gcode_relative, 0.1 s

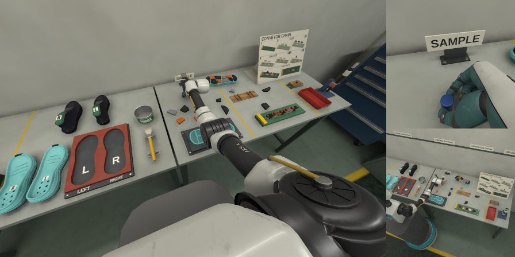R 749 -218 23, 29 49 -82, 86 -51 0, 14, tips 16 25 124, 16 64 126, 6 44 74, -10 40 66, -21 39 59. Base. Camera 85 -29 601, 53 -21 -82, -35 -94 1

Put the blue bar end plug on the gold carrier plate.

G91 G1 X0.0 Y0.0 Z0.0 A0.0 B0.0 C0.0 S8.0
M100 (index) 0.0 -1.9 0.0
